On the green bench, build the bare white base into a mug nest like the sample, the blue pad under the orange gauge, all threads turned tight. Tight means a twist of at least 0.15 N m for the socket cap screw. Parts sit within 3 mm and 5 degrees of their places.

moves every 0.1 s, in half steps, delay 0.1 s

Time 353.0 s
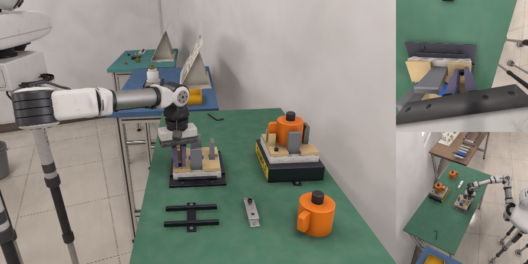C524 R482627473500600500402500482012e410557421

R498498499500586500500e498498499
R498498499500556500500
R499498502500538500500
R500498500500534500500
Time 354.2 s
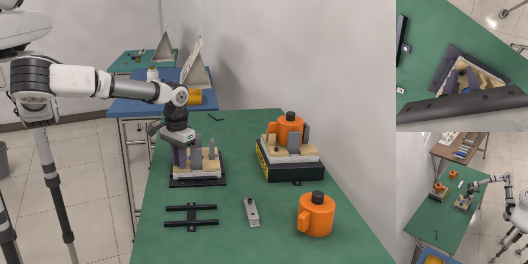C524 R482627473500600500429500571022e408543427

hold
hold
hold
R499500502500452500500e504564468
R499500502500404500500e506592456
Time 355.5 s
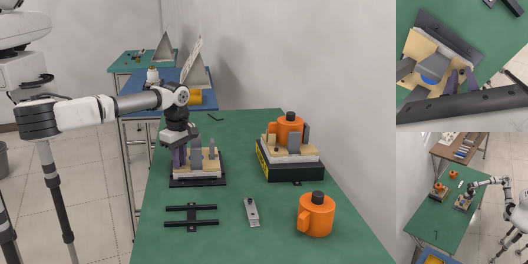C524 R482627473499600500443500418019e410564419

R500500500501382498500
R500500500500380500500e503512499
R500500500498380499500
R500500500500380500500
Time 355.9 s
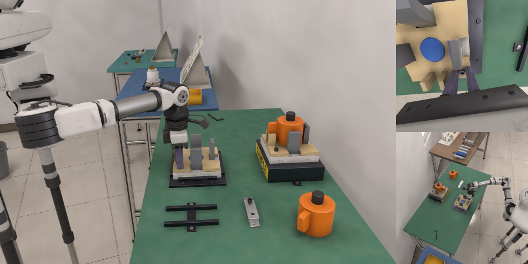C524 R482627473500600500526500404019e411568418

R500500500500380500500
R500500500500380500500
R500500500500380500500
R500500500500380500500
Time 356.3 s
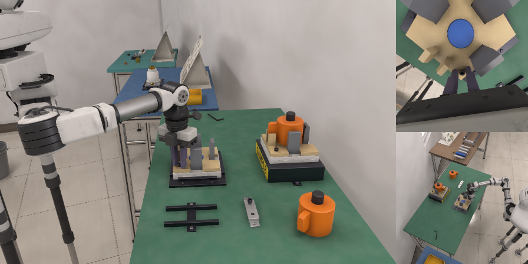C524 R482627473500600500591500458019e411572417

R500500500500380500500
R499500502500380500500
R500500500500380500500e504524499
R500500500500380500500
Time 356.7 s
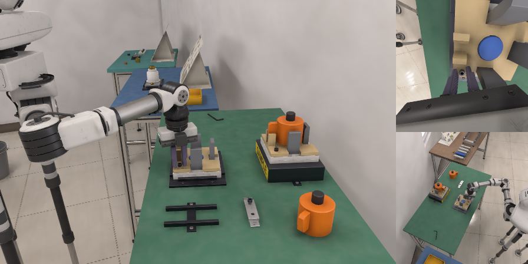C524 R482627473500600500590500543019e412576417

R500502500500380500500
R500500500500380500500
R500500500500380500500
R500500500500380500500
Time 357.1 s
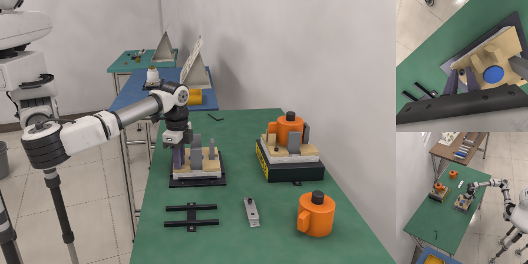C524 R482627473500600500525500597019e412580417

R500500500500380500500
R500500500500388500481
R500500500500428500500
hold
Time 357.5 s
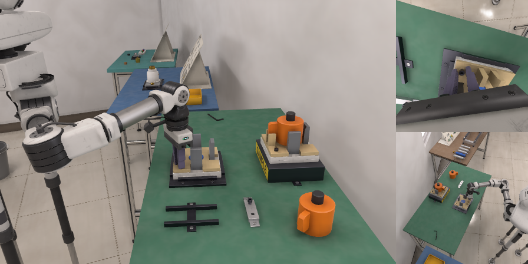C524 R482627473500600500447500585018e412582417

R499500502500496500500
hold
hold
R499500502500508500500
R499500502500548500500e500500500
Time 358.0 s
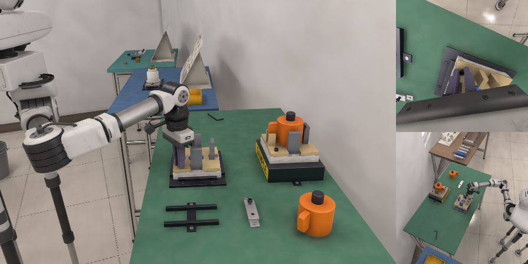C524 R482627473500600500443500582012e413582417

R499500502500592500500
R499500502500616500500
R499500502500622500500
R499500502500622500500
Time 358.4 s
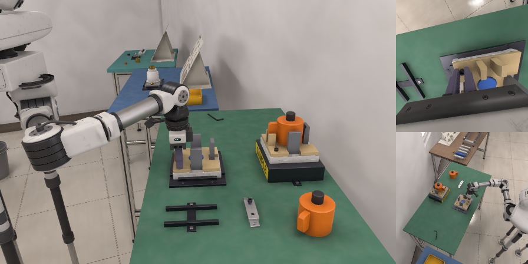C524 R482627473500600500494500600012e412581417

R499500502500620500500
R499500502500620500500
R499500502500622500500e498492499
R500500500500622500500
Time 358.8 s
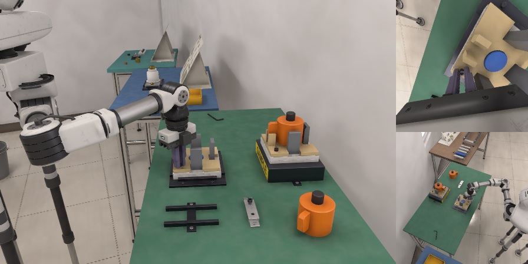C524 R482627473500600500579500561012e412577417

R500500500500622500500
R499500502500620500500
R499500502500620500500
R499500502500620500500
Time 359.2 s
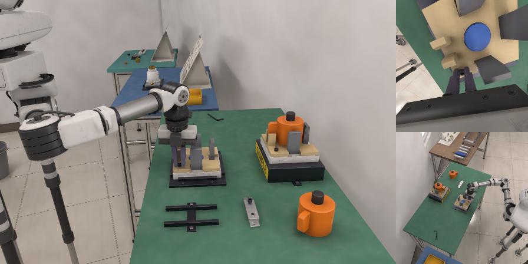C524 R482627473500600499599500488012e412575417

R500500500500620500500
R500500500500620500500
R500500500500620500500
R499500502500620500500
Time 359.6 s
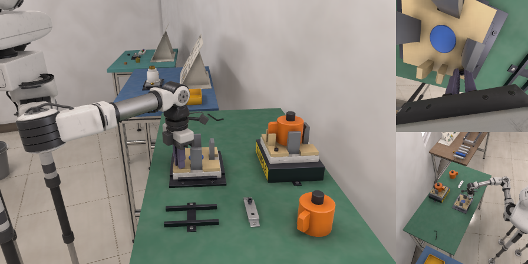C524 R482627473500600500555500416012e411570418

R497500501500620500500
R497500501500620500500
R497500501500620500500
R497498501500620500500
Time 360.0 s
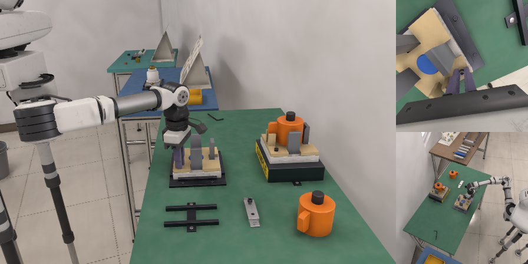C524 R482627473500600500460500408012e410565418

R497498501500620500500
R497498501500618500500
R497498501502618501500
R499498502502620501500e500500500
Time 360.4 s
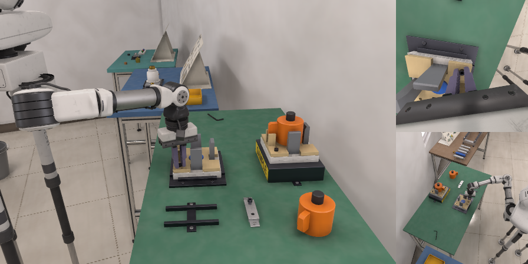C524 R482627473500600499404500471012e410558420

R499498502500616500500e501506498
R499498502499586502500
R497498501500554500500
R498498499500540500500
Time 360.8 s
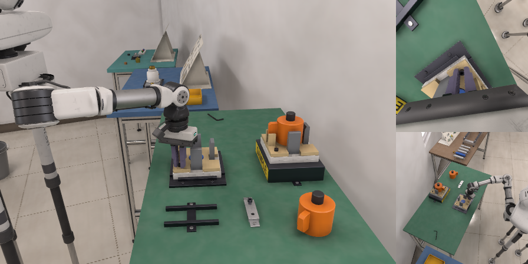C524 R482627473500600499409500541012e410557421

R498498499502536501500
R499498502502536501500
R497500501499534502500e500446525
R497498501499528502510e497414541
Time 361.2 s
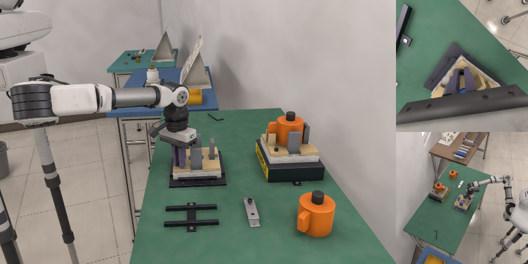C524 R482627473500600500423500564012e409555421

R498498499500516500507
Re498478512
hold
hold
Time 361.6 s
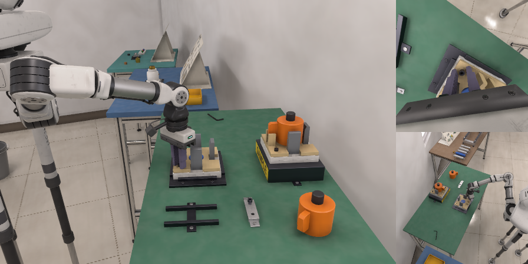C524 R482627473500600500430500571019e408544427

hold
hold
hold
R499500502500452500500e506566468
R502500501500402500500e506594456
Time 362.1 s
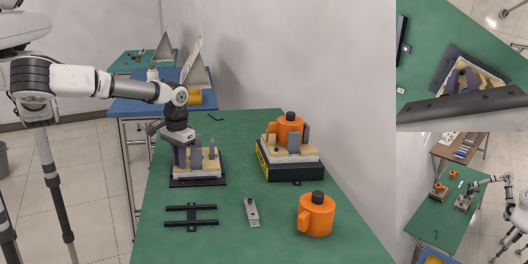C524 R482627473500600500430500571019e408543427

R501502498500382500500
R501500498500380500500
R499500502500380500500
R500502500500380500500e502536488
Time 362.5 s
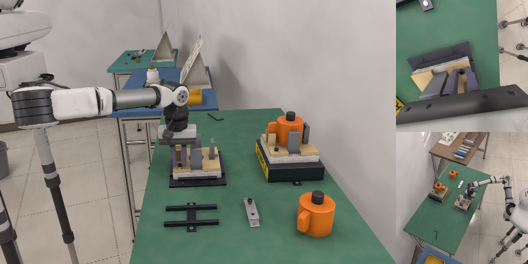C524 R482626473500600500400500491019e409558420

R500502500500380500500
R500500500501380498500
R500498500501380498500
R500500500498380499500
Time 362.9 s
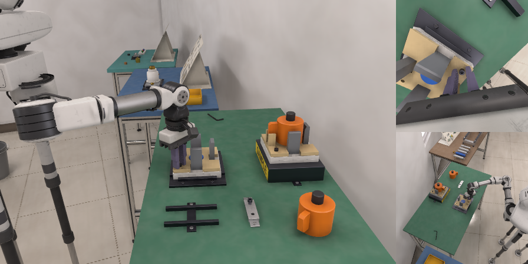C524 R482627473500600500435500424019e410564418

R500500500498380499500e503510499
R499500502500380500500
R500500500500380500500
R500500500500380500500
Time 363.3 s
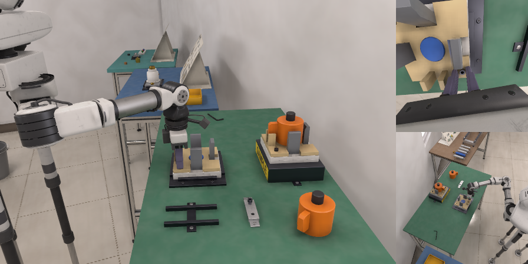C524 R482627473500600500516500401019e411568418

R502500501500382500500
R500500500500382500500
R500500500500380500500
R500502500500380500500
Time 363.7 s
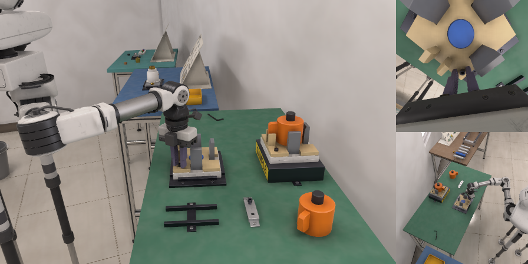C524 R482627473500600500586500448019e411572417

R500500500500380500500
R500500500500380500500e504524499
R500500500500380500500
R500500500500380500500
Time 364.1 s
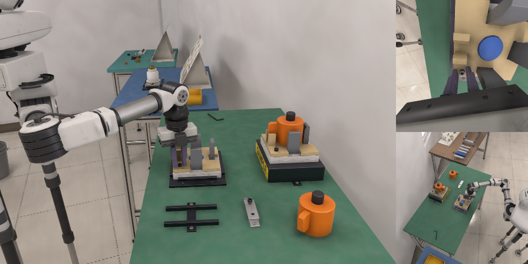C524 R482627473500600500595500532019e412576417

R500500500500380500500
R500500500500380500500
R500500500500380500500
R500500500500380500500
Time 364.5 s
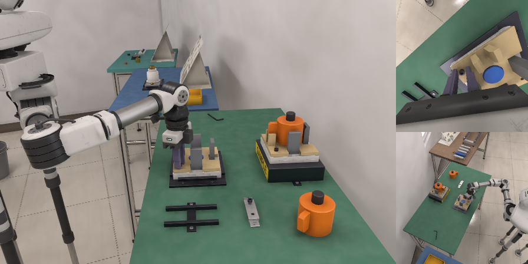C524 R482627473500600500536500593019e412579417

R500500500500380500500
R500500500500388500481
R500500500498428499500e504512501
hold
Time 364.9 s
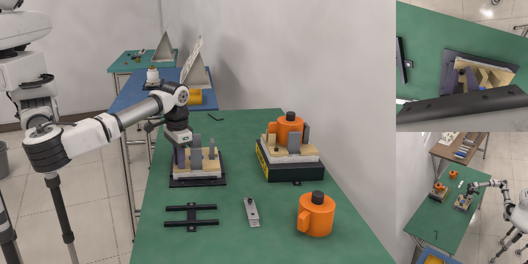C524 R482627473500600500447500585019e412582417

R500500500500496500500
hold
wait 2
R499500502
R499500502500508500500
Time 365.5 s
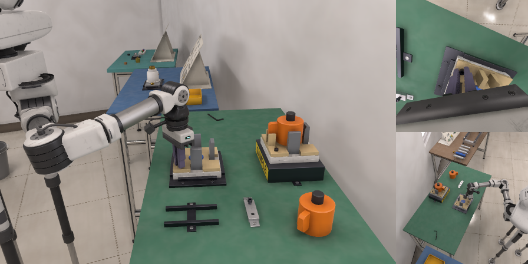C524 R482627473500600500443500582011e413583417

R499500502500548500500
R499500502500592500500
R499500502502616501500
R499500502502620501500
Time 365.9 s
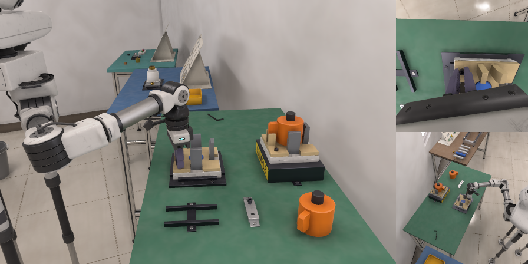C524 R482627473500600499483500599011e413582417

R499500502500620500500
R499500502500620500500
R499500502502620501500
R499500502502620501500
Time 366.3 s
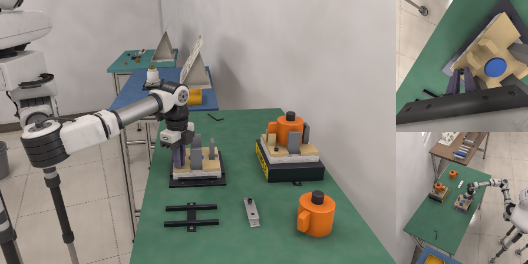C524 R482627473500600499565501576011e412579417

R499500502500620500500
R499500502500620500500
R499500502500620500500
R499500502500620500500
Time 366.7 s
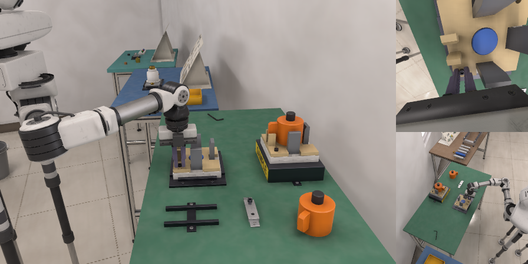C524 R482627473500600499600500499011e412575417

R499500502500620500500
R499500502500620500500
R499500502500620500500
R499500502501620498500
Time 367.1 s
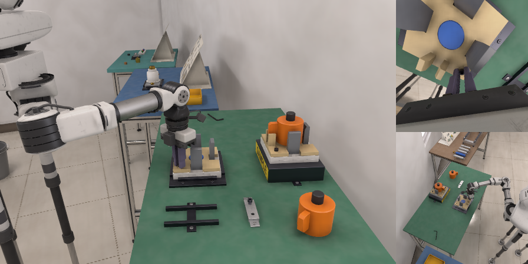C524 R482627473499600499564500423011e411571417

R500500500501620498500
R499500502500620500500
R499500502502620501500
R499500502502620501500
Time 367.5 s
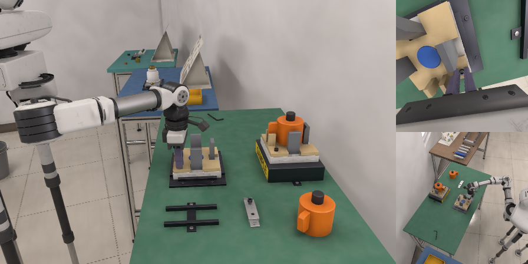C524 R482627473500600499482500402011e410566418

R499500502500620500500e498478506
R500500500500620500500
R498500499502620501500
R498500499502620501500
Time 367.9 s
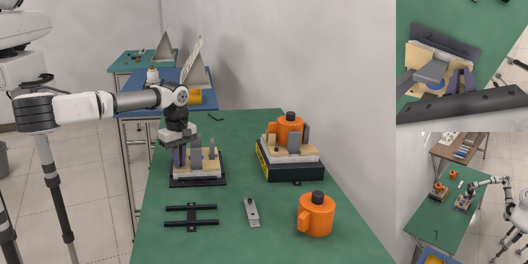C524 R482627473500600500413500451011e410561419

R497500501499620502500e499496502
R499500502499614502500
R497500501500586500500e500500500
R498500499500556500500
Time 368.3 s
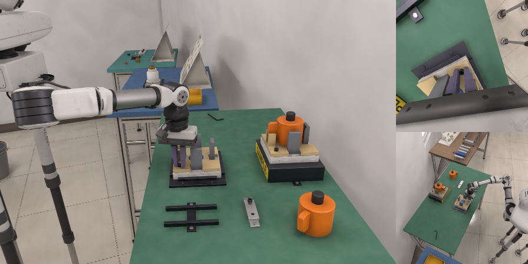C524 R482627473500600500403500523011e410557421

R498498499502540501500
R498498499502536501500
R497500501499534502500e500484506
R497500501499534502500e498444525
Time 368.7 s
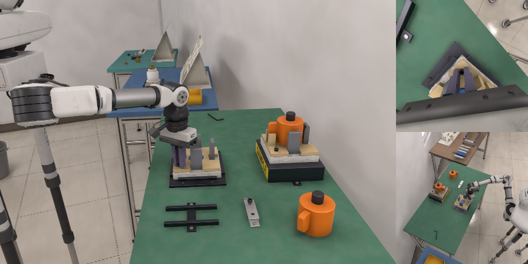C524 R482627473500600500419500558011e409556421

R497500501499528502510e495412542
R498500499500516500508
hold
hold
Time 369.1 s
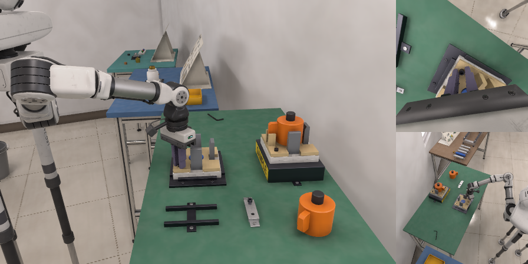C524 R482627473500600500430500571021e409544427

hold
hold
hold
hold
R499500502500454500500e505554472
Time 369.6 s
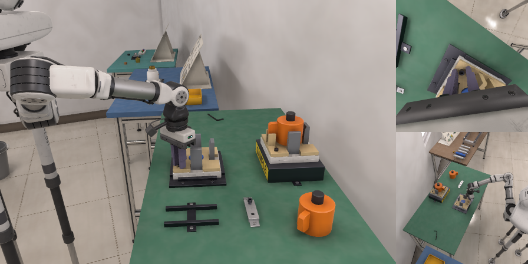C524 R482627473500600500429500571019e408544427

R500500500500408500500e507588458
R501500498500390500500
R501500498500388500500
R499500502500386500500
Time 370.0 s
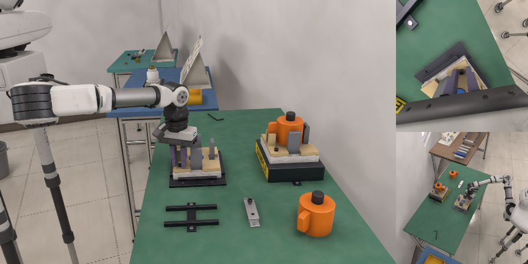C524 R482627473500600500404500526019e409556421

R500500500500386500500
R502500501500388500500e505534491
R502500501500388500500
R500502500500388500500
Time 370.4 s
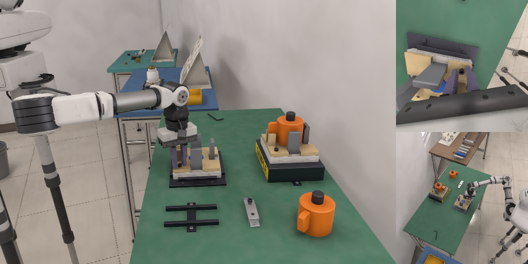C524 R482627473500600500415500447019e410562419

R500500500501386498500
R500500500501386498500
R500500500500388500500e501508498
R500500500498388499500
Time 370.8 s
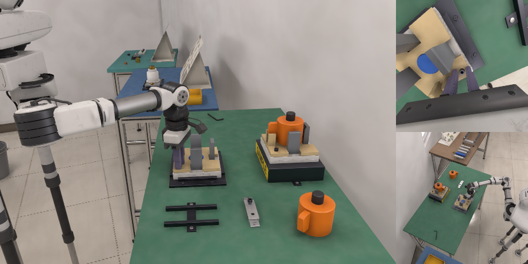C524 R482627473500600500481500402019e410568418

R500500500498386499500
R500500500500386500500
R500500500500388500500
R500500500500388500500
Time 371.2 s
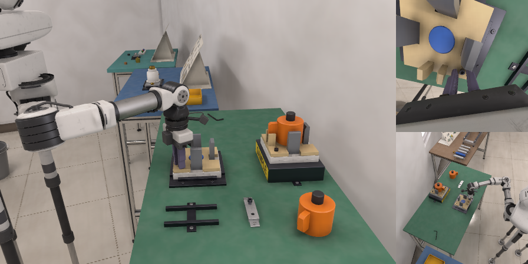C524 R482627473500600500559500420019e411570417

R500500500500386500500
R500500500500386500500e501528496
R500500500500388500500
R499500502500388500500
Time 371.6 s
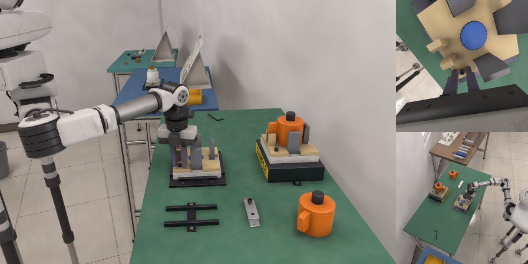C524 R482627473500600500599500489019e411574417

R500500500500386500500
R500500500500386500500
R500500500500388500500
R500500500500388500500
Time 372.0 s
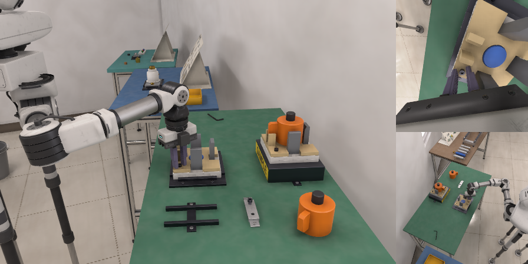C524 R482627473500600500576500565019e412578417

R500500500500394500481
R500500500500432500500
hold
R500500500500496500500
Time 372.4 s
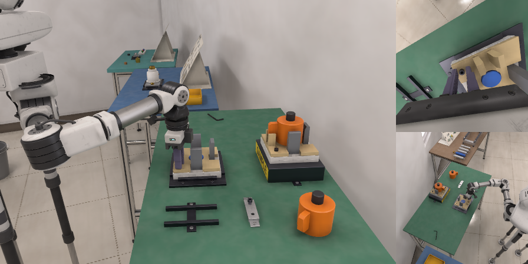C524 R482627473500600500517500599019e412580417

hold
hold
hold
hold
R502500501500508500500
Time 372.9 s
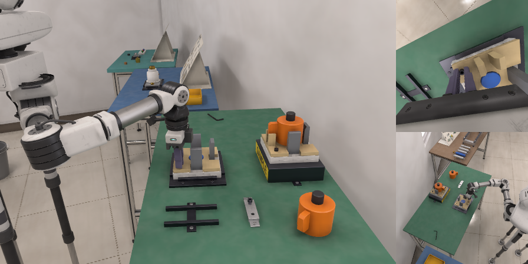C524 R482627473500600500515500599011e412580417

R502500501500548500500
R500500500500590500500
R500500500500612500500
R500500500500618500500e501490503
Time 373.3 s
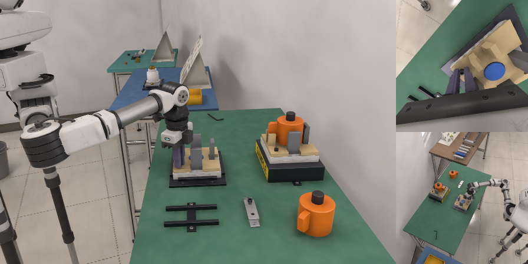C524 R482627473500600500546500589011e412579417

R500500500500618500500
R500500500500618500500
R500500500500616500500
R500500500500616500500
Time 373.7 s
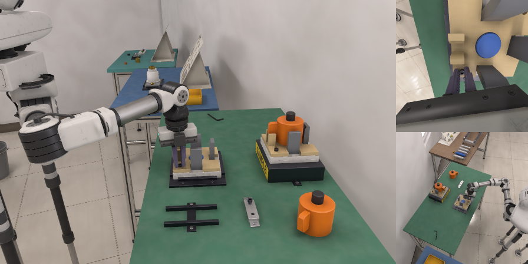C524 R482627473500600500599500513011e412576417

R500500500500618500500
R500500500500618500500
R498500499500616500500
R498500499502616501500
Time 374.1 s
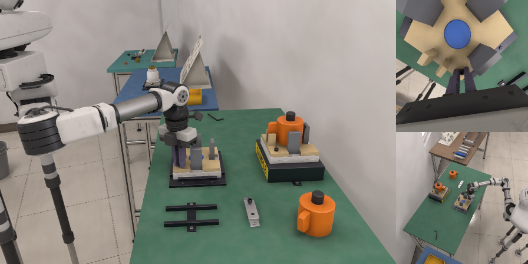C524 R482627473500600500575499434011e411572417

R498500499502618501500
R498500499501618503500
R497500501499616502500
R497500501499616502500
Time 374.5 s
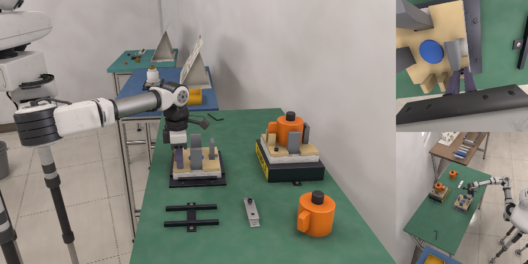C524 R482627473500600500500500400011e410567418

R497500501499618502500
R497500501499618502500e500478506
R497500501501616503500
R497500501502616501500
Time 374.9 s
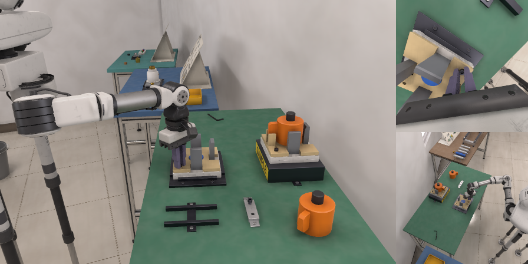C524 R482627473500600500425500434011e410562419

R497500501500618500500
R497500501499610502500e502500501
R498500499499570502500
R498500499500528500500
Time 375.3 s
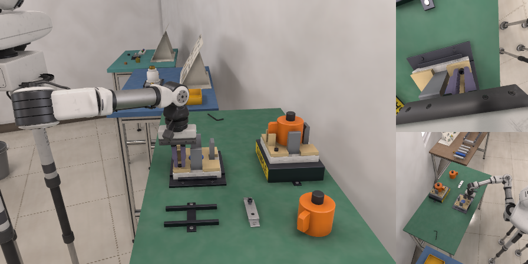C524 R482627473500600500400500507012e409558420

hold
R498500499499502502500
hold
hold
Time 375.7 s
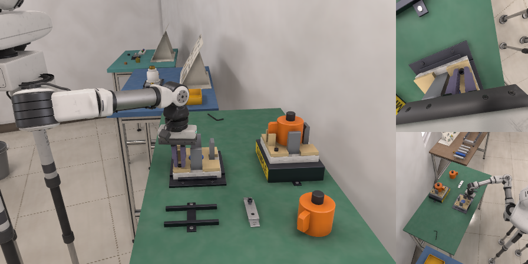C524 R482627473500600500401500513012e410559420

R498500499500536500500
R498500499500566500500e497488503
R498500499502554501500
R498500499501522503500
